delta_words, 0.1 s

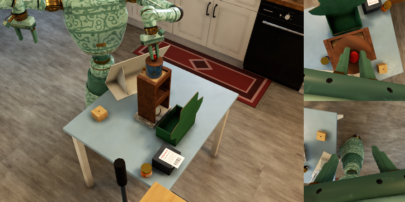R -608 861 1265, 0 100 1, -97 -1 24, 72. L 24 948 1245, 15 93 -34, -90 -1 -43, 20. Base. Camera 1402, 1 72 70, 100 -1 0

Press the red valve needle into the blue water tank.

R right 0 L left 1 down 2 close 20
